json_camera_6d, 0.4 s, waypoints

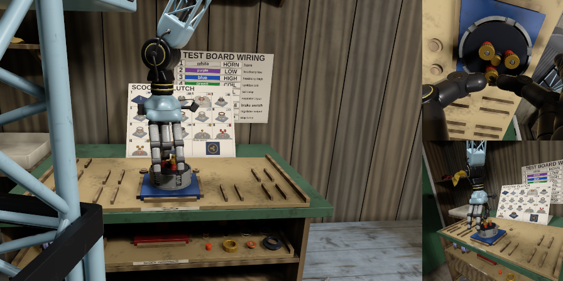R -136 44 881, -3 96 28, 29 27 -92, 12, tips 0 -20 158, 30 95 176, 0 15 160, -30 96 176. Camera 405, 4 -96 -28
{"arm": {"position": [-0.136, 0.044, 0.881], "rotation": [0.955, -0.054, 0.292, 0.295, 0.273, -0.916], "gripper": 0.012, "thumb": [0.000, -0.020, 0.158], "index": [0.030, 0.095, 0.176], "middle": [0.000, 0.015, 0.160], "ring": [-0.030, 0.096, 0.176]}}

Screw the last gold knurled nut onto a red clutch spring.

{"arm": {"position": [-0.137, 0.044, 0.883], "rotation": [0.897, 0.155, -0.413, -0.440, 0.231, -0.868], "gripper": 0.000, "thumb": [0.000, -0.016, 0.156], "index": [0.030, 0.095, 0.176], "middle": [0.000, 0.007, 0.156], "ring": [-0.030, 0.095, 0.176]}}
